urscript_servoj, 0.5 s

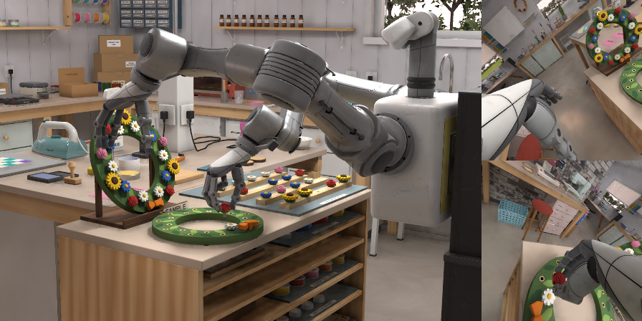R joints 100 28 -94 120 51 -55 80, 491 176 954, 0 0 -100, 64 77 -1, 21, tips 16 32 134, 26 69 135, 7 69 135, -11 47 59. L joints 35 117 -22 120 100 -57 33, 523 498 1151, 0 0 -100, -100 0 0, 104, tips 9 10 133, 25 -112 135, 6 -113 135, -11 -113 131. Torso joints 664. Base. Camera -546 1704 1421, 53 -82 -19, -84 -54 1
servoj([1.7386, 0.4804, -1.6321, 2.0987, 0.8973, -0.9541, 1.4026]) # right
rq_move(203) # right
set_thumb([0.016, 0.032, 0.134]) # right
set_index([0.026, 0.069, 0.135]) # right
set_middle([0.007, 0.069, 0.135]) # right
set_ring([-0.011, 0.047, 0.059]) # right
servoj([0.6085, 2.0400, -0.3867, 2.0971, 1.7378, -0.9963, 0.5767]) # left
rq_move(0) # left
set_thumb([0.009, 0.010, 0.133]) # left
set_index([0.025, -0.112, 0.135]) # left
set_middle([0.006, -0.113, 0.135]) # left
set_ring([-0.011, -0.113, 0.131]) # left
set_torso([0.664])
set_base([0.000, 0.000, 0.0000])

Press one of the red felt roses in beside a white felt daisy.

servoj([1.7354, 0.4148, -1.6384, 2.0655, 0.8668, -0.9671, 1.4428]) # right
rq_move(242) # right
set_thumb([0.016, 0.055, 0.126]) # right
set_index([0.024, 0.057, 0.131]) # right
set_middle([0.006, 0.057, 0.130]) # right
servoj([0.6082, 2.0403, -0.3879, 2.0981, 1.7376, -0.9938, 0.5776]) # left
set_base([0.000, 0.000, 0.0002])
